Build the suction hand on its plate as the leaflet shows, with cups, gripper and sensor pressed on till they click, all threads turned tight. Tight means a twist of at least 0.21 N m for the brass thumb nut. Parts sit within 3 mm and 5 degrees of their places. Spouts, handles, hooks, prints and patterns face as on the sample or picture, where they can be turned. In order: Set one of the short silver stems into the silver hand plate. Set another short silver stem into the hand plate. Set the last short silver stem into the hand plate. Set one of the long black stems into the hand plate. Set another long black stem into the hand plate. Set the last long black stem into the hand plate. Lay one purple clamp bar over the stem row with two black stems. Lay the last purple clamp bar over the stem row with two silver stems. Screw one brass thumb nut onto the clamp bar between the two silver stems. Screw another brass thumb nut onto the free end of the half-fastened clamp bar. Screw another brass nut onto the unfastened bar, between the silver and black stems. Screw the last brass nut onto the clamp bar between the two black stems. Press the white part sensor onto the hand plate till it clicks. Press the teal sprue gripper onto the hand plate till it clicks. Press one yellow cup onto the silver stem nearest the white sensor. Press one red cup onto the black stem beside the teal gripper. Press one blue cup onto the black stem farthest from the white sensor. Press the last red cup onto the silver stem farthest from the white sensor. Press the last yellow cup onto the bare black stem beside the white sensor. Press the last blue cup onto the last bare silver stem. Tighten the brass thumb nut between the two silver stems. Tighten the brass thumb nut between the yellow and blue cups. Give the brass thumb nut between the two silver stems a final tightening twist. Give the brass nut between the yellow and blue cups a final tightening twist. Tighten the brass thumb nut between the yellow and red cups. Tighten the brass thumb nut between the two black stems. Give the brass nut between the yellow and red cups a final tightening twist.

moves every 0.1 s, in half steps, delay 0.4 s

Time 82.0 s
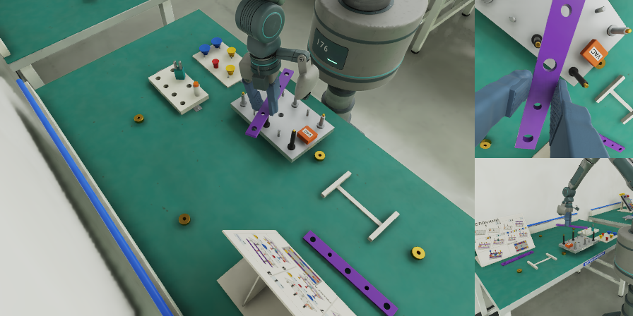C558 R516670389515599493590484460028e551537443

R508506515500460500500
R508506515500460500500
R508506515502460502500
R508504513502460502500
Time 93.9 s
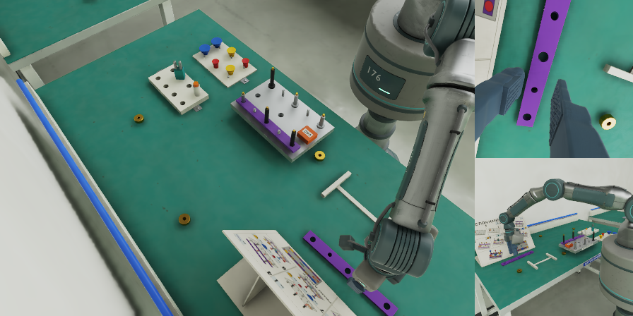C558 R566701294511599511572484568037e592593366

R500534502
R500538502500500498500
R498532502
R498524502
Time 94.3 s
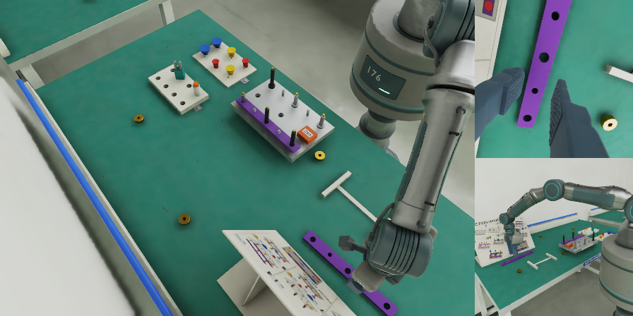C558 R566702294511599511572484568037e592594366

R498516502
R500514502
R500508502
hold
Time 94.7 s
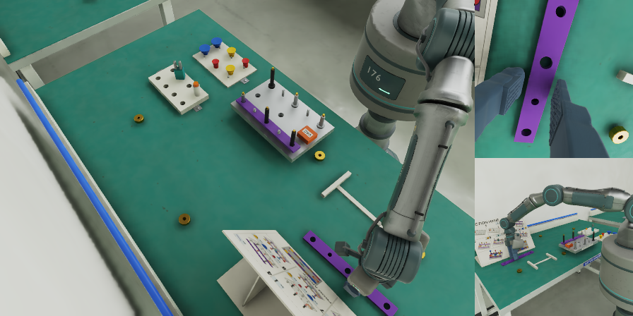C558 R566709294512599511572484568037e591600365

R501506504502500500496
hold
hold
hold
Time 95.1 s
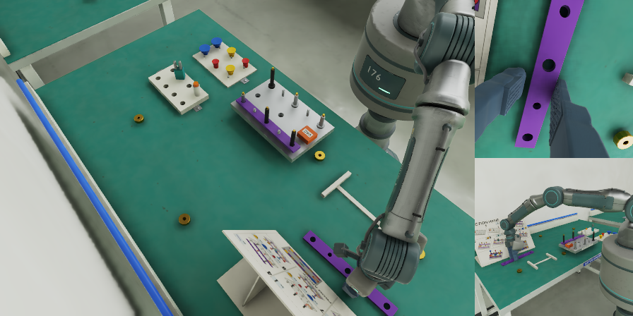C558 R565711294511599510572485568035e591603365

R505504507502500498494
hold
R505504507500500498494
hold
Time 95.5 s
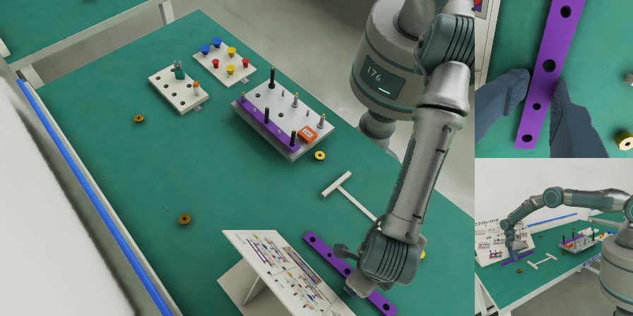C558 R565711293511599511572485568031e591603365

hold
hold
R503492506
R503476506
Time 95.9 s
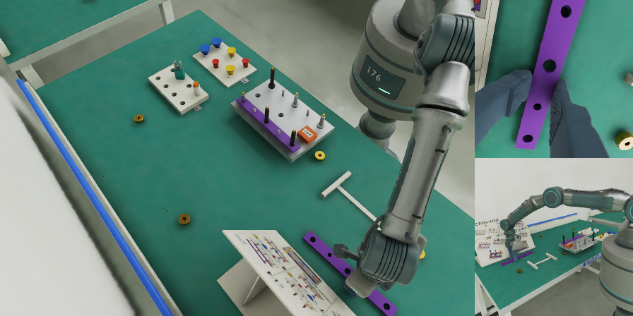C558 R565711294511599511572485568028e591603365

R501448506500500500500
R498422512
R494408531
R491404552
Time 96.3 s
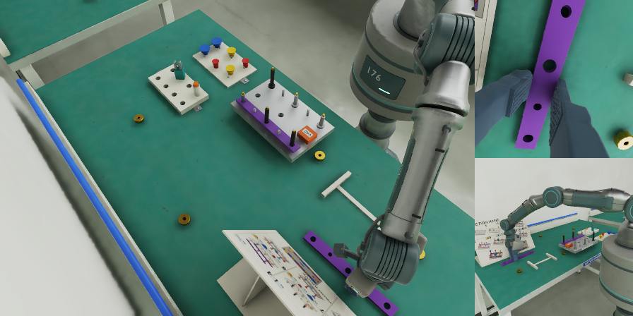C558 R566711294512599511572484568028e591602365

R487412577502502500500
R484424595
R482440608502502500500
R480450612
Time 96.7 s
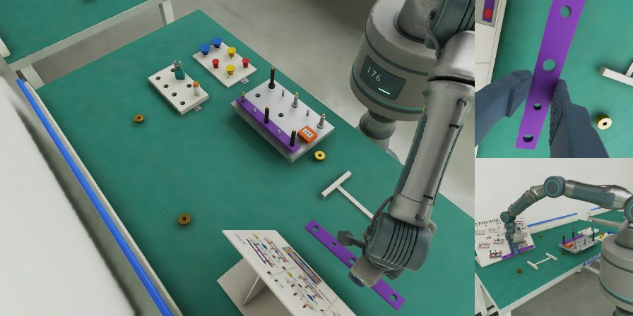C558 R565697297511599511572485568028e591590367

R481460616502502500500
R479466618
R477472621502502500500
R477478621
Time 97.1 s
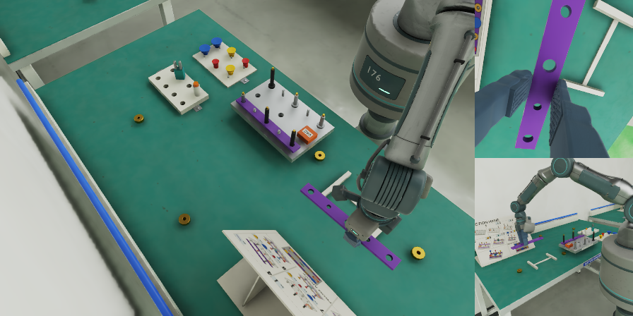C558 R562683316512599510573484567028e590566378

R479482620502502500500
R479484620
R477486621
R478490623502502502500
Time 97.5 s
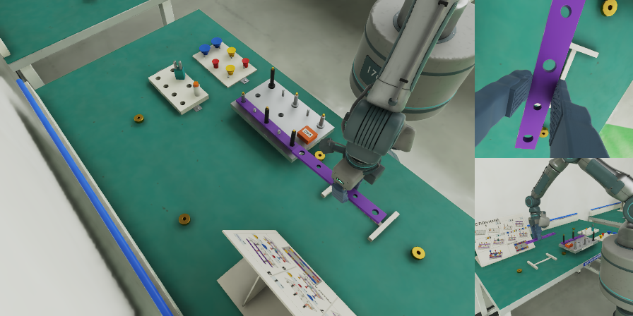C558 R558677339512599510573484566028e588550391

R478492623
R478494623
R477496621500502500500
R477500621
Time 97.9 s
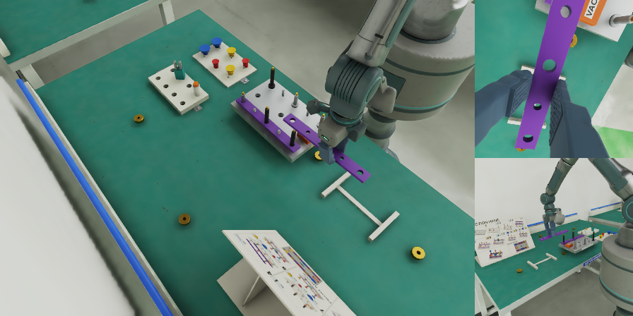C558 R554674363512599510574484565028e586540404

R477502621502502500500
R479504618
R481506606502502502500
R485506589
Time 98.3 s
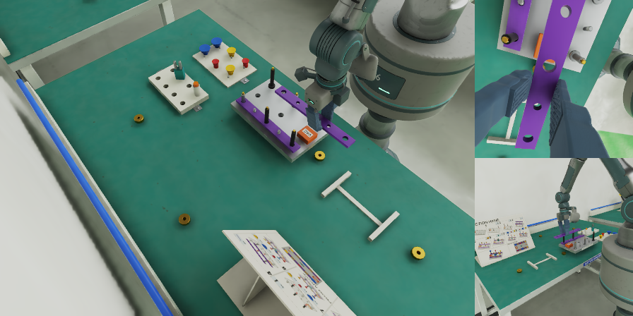C558 R550674387512599509575485564028e584533416

R489506562
R494506539
R496504517
R499500506
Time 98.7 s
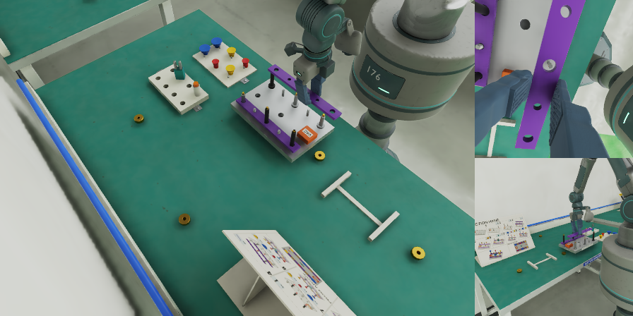C558 R546675410513599509576484563028e581530428

hold
hold
hold
hold
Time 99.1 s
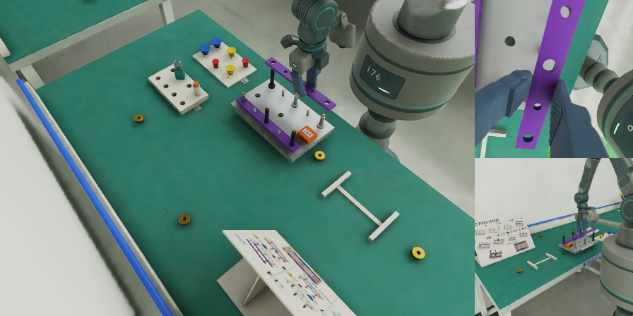C558 R544677417512599510576484563028e579530432

R502498498
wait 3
R504508501500502500500
R504518501
R504530499
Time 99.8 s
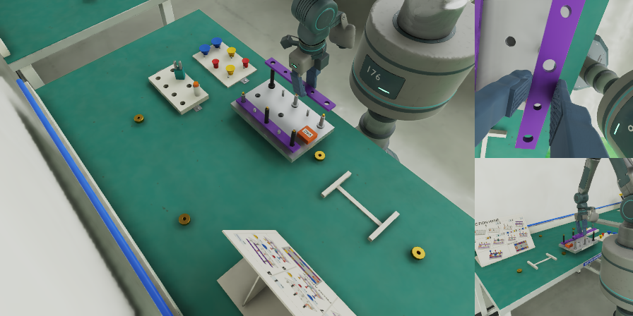C558 R544677417512599510576484563028e579530432

R502534500500500502500
R502536500
R502536502
R502536502
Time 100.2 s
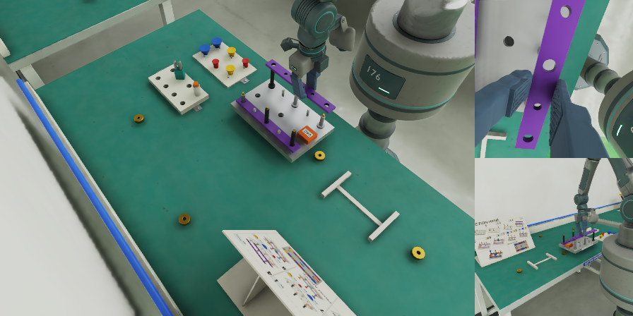C558 R545680417513599510576484562028e577531431

R502536502
R502536500
R502534500
R502526500
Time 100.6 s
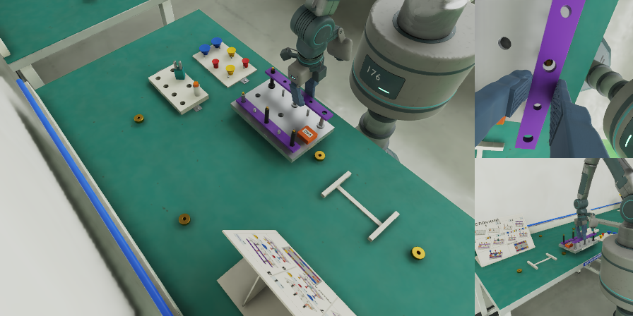C558 R545688417512599510576484562028e572536428

R502518500
R502514502
R502512502
hold
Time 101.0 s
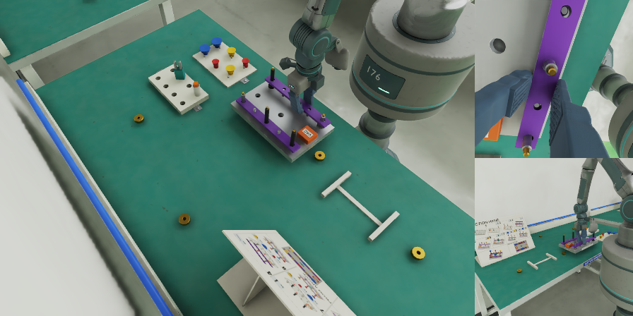C558 R545695416512599510576484562028e567541425

R502502500
hold
hold
R502498500
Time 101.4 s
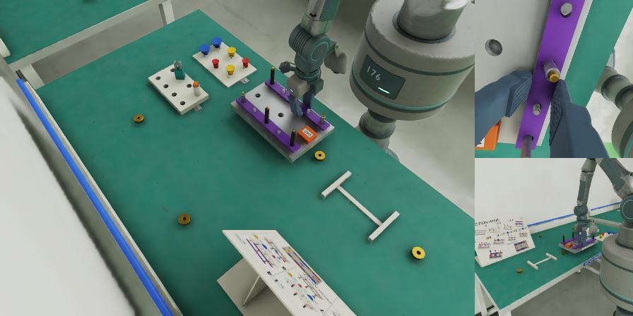C558 R545698417512599510577485562028e564544424

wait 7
R502498500500500500510
R502500502500500500509
R502502502
hold
R502500502
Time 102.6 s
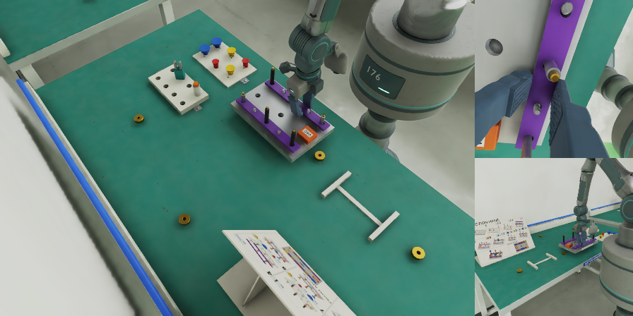C558 R545698416512599510577484562028e564544424

hold
R505498503
hold
hold
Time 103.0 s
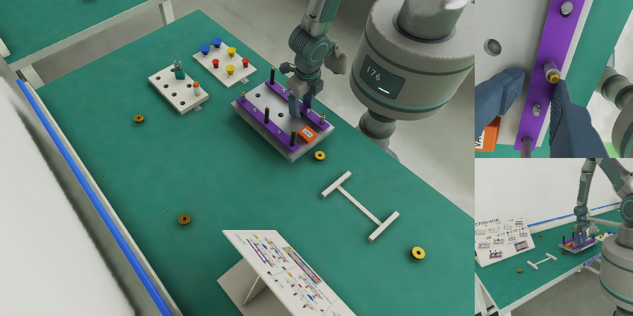C558 R545699417512599510577484562037e564544424

hold
R502488500
R502476500
R504456497
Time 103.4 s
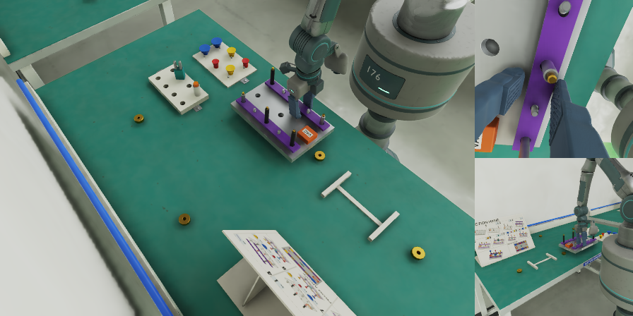C558 R545699417512599510577484562037e564544424

R505442493
R509436476496498503500
R514438459495496505503
R523450436495494507500
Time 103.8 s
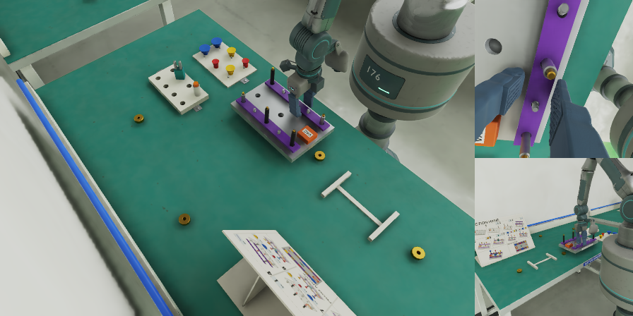C558 R545696417512599510577484562037e565543425

R529466419495494507500
R533490406493494507500
R532510402491494507500
R529532409491494507500
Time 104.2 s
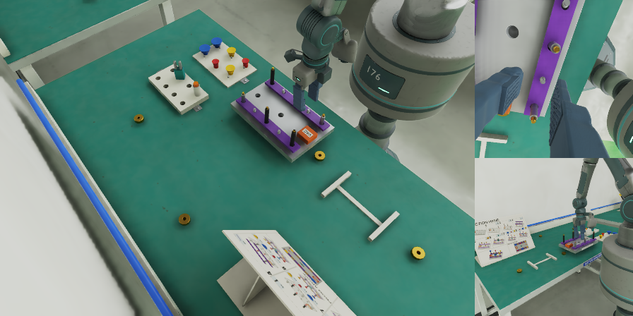C558 R547684411510599508576488564040e575535427

R525546424493494507500
R518556445493496505500
R513558466494498503500
R508548485
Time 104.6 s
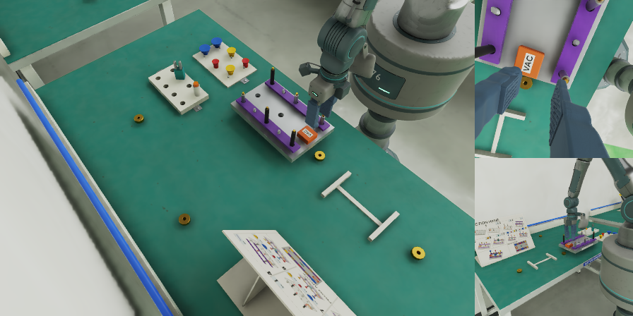C558 R553683392504600504573494568040e583533419

R503532495
R502514500
hold
R500498502498500500500
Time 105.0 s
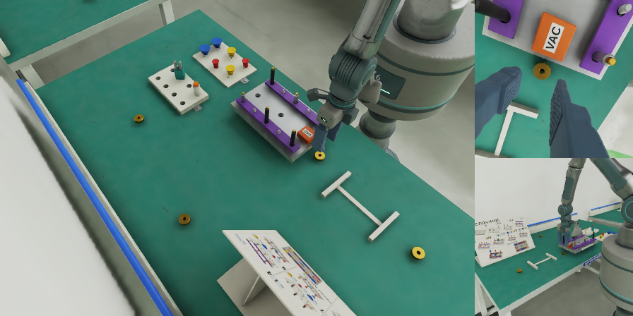C558 R556694382500600501572499570040e581540408

hold
hold
hold
hold
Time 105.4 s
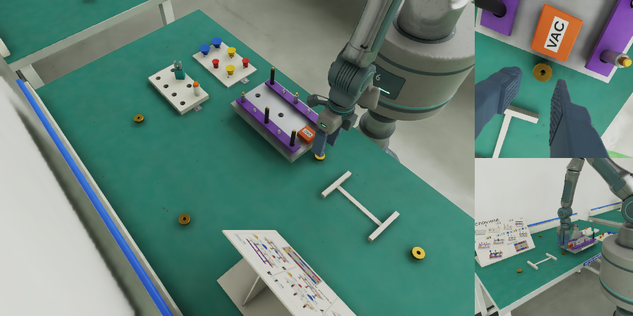C558 R556697381500600501572499570040e579543405

hold
R501498504
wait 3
R500490502
R500482502
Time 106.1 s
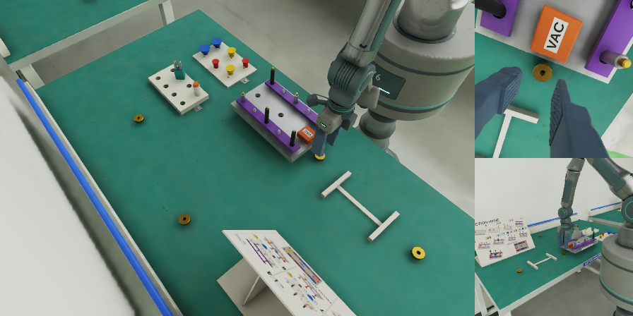C558 R556697381500600500572500570040e579543405

R500472502
R498468502
R498476502
R499488504
hold
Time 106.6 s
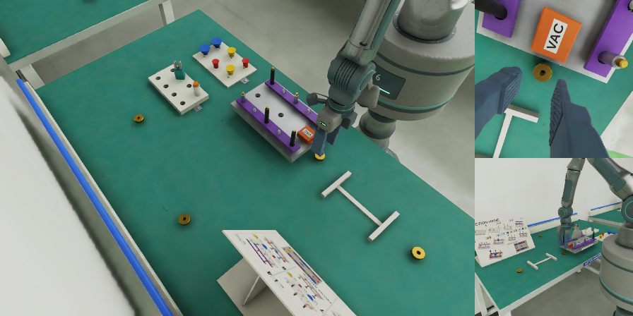C558 R556696382500600500572500570040e580542406

R500498502
hold
hold
R500510502
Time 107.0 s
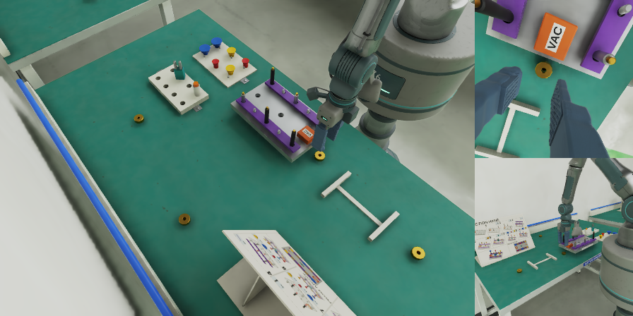C558 R555692382500600500572500570040e582539409

R500524502
R500546502
R500562500
R500566500
R500556500
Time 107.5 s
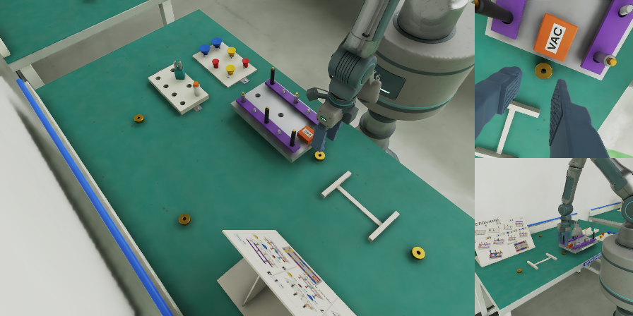C558 R555693382500600500572500570040e581540408

R500540500
R500526500
R500518498
R500514500
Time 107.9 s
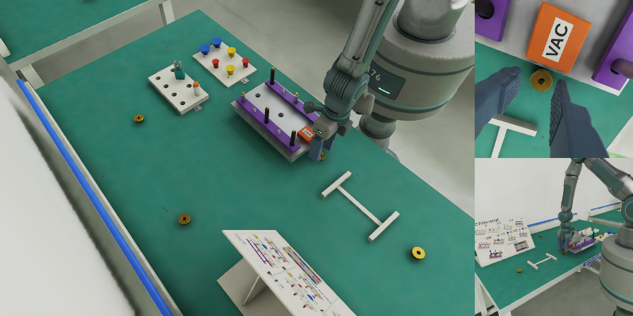C558 R555705382501600500572499570040e575549402

R500510502
R500502502
R500502502500500500460
hold
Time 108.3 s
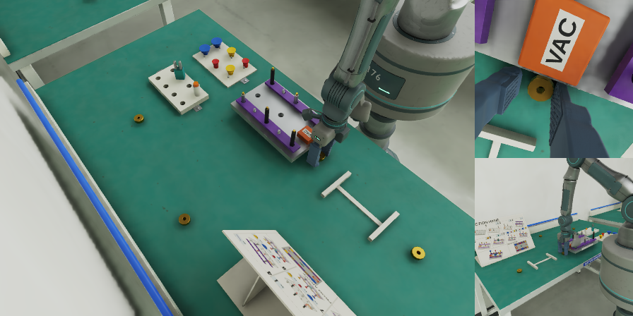C558 R555711381500600500572500570040e572554399

hold
hold
hold
hold
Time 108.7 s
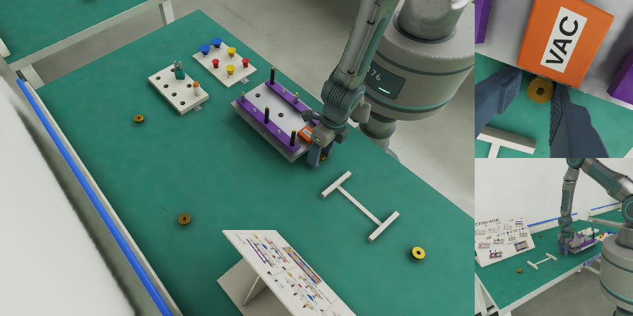C558 R555712381500600500572499570040e572555399

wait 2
R500490502
R500476502
R500450502
R503430504
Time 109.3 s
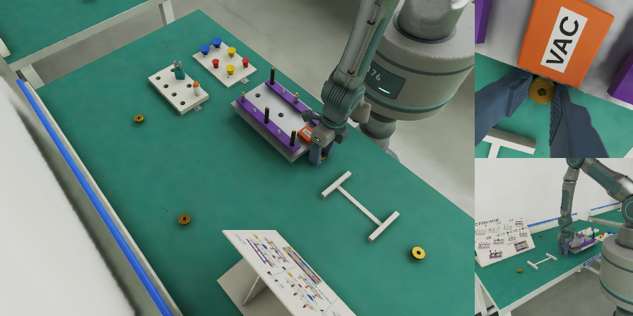C558 R555712381500600500572499570027e572555399

R501412504500504502500
R501410504500510500500
R499422506500520500500
R497442508500528500500
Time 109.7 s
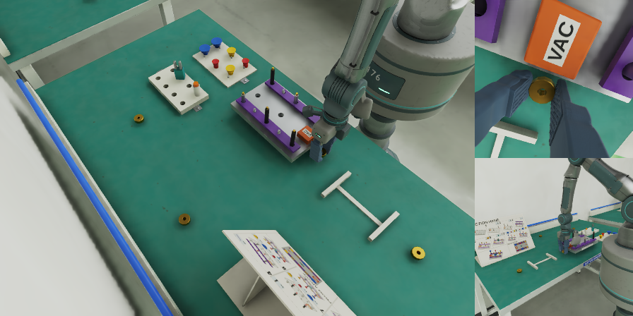C558 R555706381500600500572500570027e574551401

R497458510500534500500
R497464510500538500500
R498468512500540500500
R496470513500540500500
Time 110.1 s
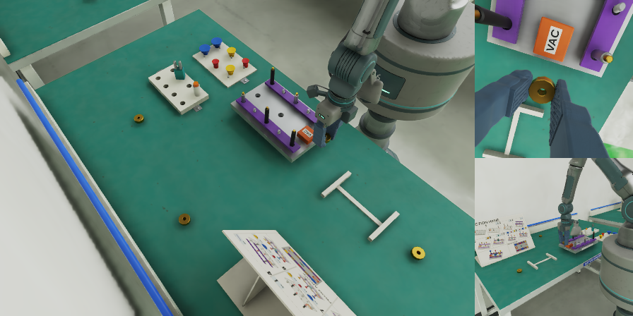C558 R554689382500600500578500562027e582539409

R496474513500538500500
R496476515500538500500
R496478517500540500500
R494480517500540500500
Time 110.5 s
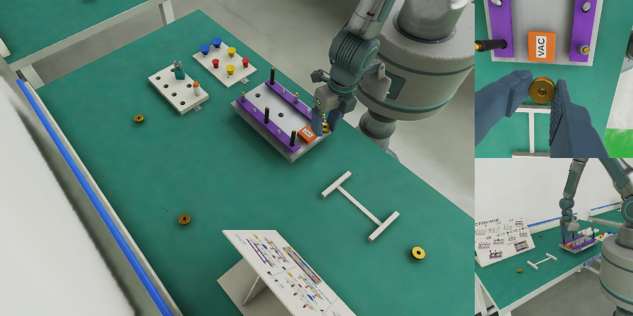C558 R554683384500600500592500539027e585534414

R495482519500540500500
R495484519500538500500
R495486519500538500500
R495488519500540500500
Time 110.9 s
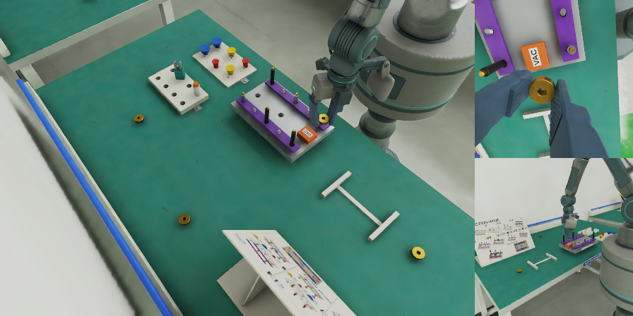C558 R553678387500600500599500513027e587531418

R495490519500540500500
R495490519500538500500
R493492519500538500500
R493492519500540500500
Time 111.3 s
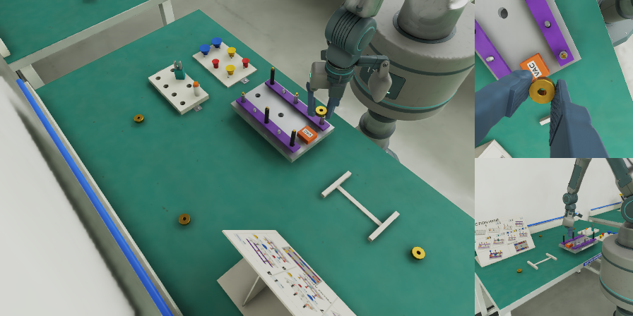C558 R551676390500600500599500485027e588529421

R495496519500540500500
R495496519500540502500
R495498521500540502500
R495498519498538500500
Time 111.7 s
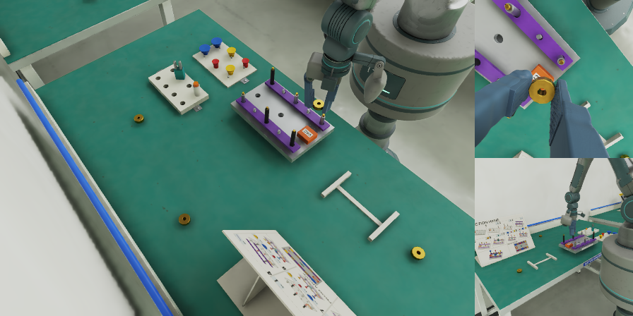C558 R550674394500600500591500459027e588528424

R495500519498538500500
R494500517500540500500
R496500517500540500500
R496500517500538500500
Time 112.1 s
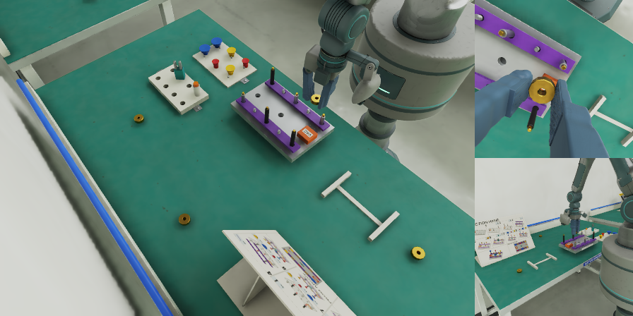C558 R549674398500600500576500435027e588527426

R496500517500538500500
R496502515500540500500
R496504513500540500500
R498504512500538502500
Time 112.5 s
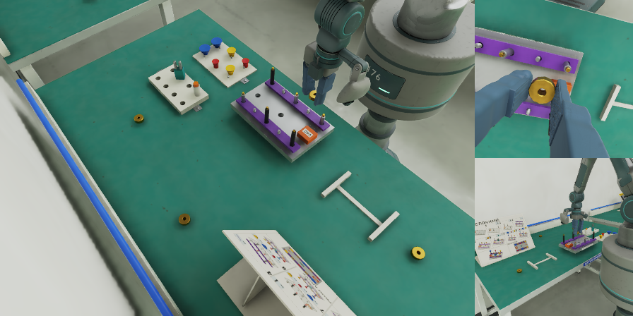C558 R547675401500600500555500416027e586527428

R498502512500538502500
R498502512500538500500
R497504510500534500500
R499506508500528500500
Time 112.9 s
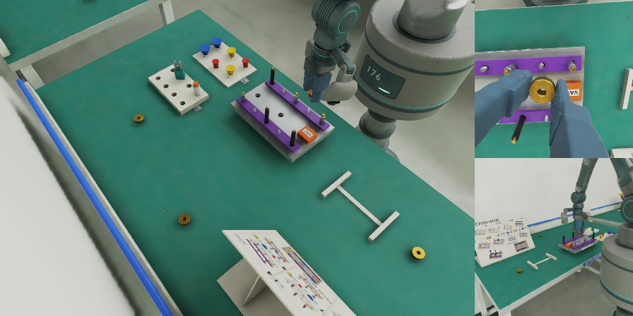C558 R546676404500600500530500405027e585528429

R501504506500520500500
R503502504500514500500
hold
hold
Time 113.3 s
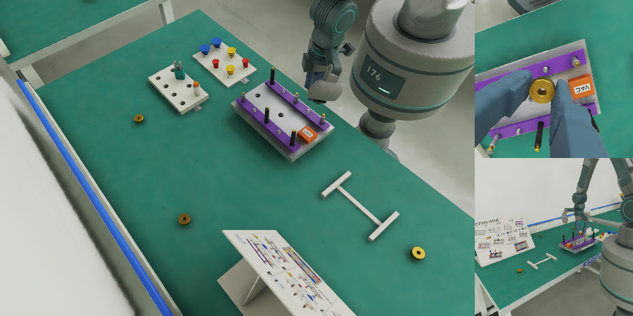C558 R545677406500600500505500400027e584528429

hold
R500506500
R500516502
R500534502
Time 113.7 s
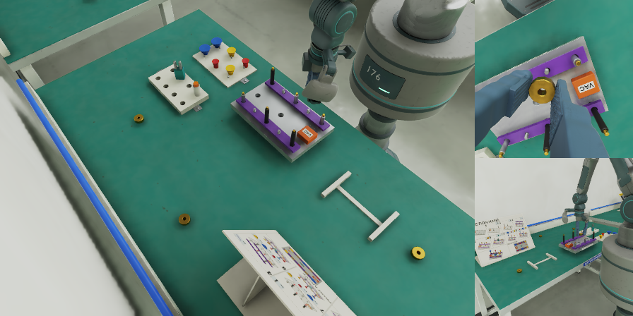C558 R545678406500600500497500400027e583528429

R502546502
R502552500
R502550500
R502538502
R502526502
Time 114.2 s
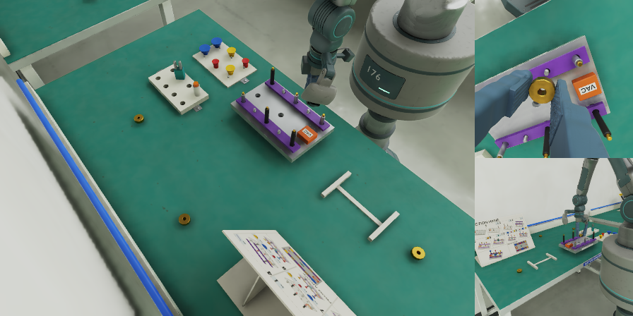C558 R545681406500600500497500400027e580531428

R502514502
R502510500
hold
hold
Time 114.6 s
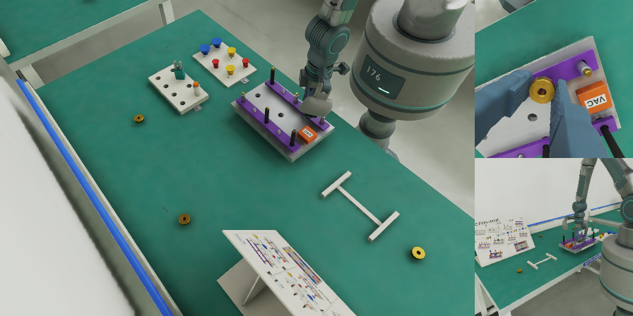C558 R545692406500600500497500400027e573537423

hold
R502500502
R500504502500508500500
R496504503500548500500
